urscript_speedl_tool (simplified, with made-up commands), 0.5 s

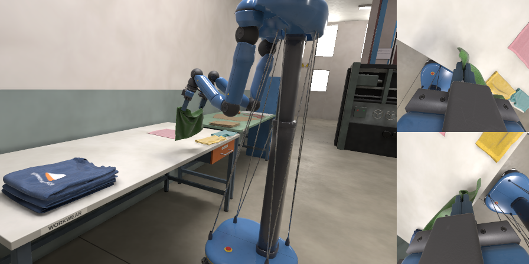R 30 174 1669, -30 94 16, 94 27 19, 5. L -78 174 1532, -30 94 16, 6 -15 99, 7. Base. Camera 1266, 1 20 98, 100 -7 0

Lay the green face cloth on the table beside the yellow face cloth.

right: speedl(in_tool([-0.078, 0.065, 0.029, 0.01, 0.00, 0.17]), a=5)
right: rq_move(255)
left: speedl(in_tool([-0.058, -0.047, 0.038, 0.01, 0.00, 0.19]), a=5)
left: rq_move(234)
set_base([0.000, 0.000, 0.000])
